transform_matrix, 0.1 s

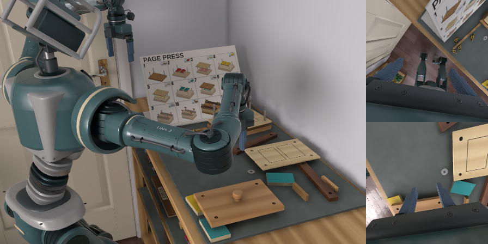R 366 -399 116, 1 0 -100, 89 -45 1, 46. L 389 150 310, 0 0 -100, 0 -100 0, 110. Base. Camera -485 -1026 708, 64 63 -43, 69 -72 -4
right matrix: 0.448 0.894 0.008 0.366 0.894 -0.448 -0.002 -0.399 0.001 0.008 -1.000 0.116; gripper: 0.046
left matrix: 1.000 0.001 0.000 0.389 0.001 -1.000 -0.001 0.150 0.000 0.001 -1.000 0.310; gripper: 0.110
base: 0.000 0.000 0.000

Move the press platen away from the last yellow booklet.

right matrix: 0.456 0.890 0.008 0.326 0.890 -0.456 -0.002 -0.434 0.001 0.008 -1.000 0.118
left matrix: 1.000 0.001 0.001 0.389 0.001 -1.000 0.000 0.150 0.001 0.000 -1.000 0.310
